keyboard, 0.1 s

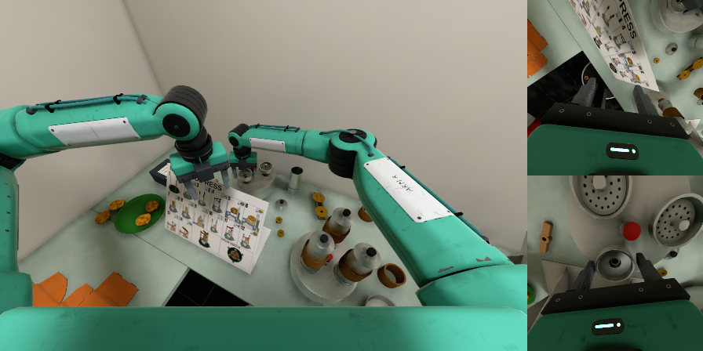R -81 579 537, 0 100 -1, 100 0 -2, 77. L -136 356 283, 0 100 0, 90 -1 43, 71. Base. Head 0 47. Camera 720, 0 73 68, 100 0 0

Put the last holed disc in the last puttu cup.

R> r3
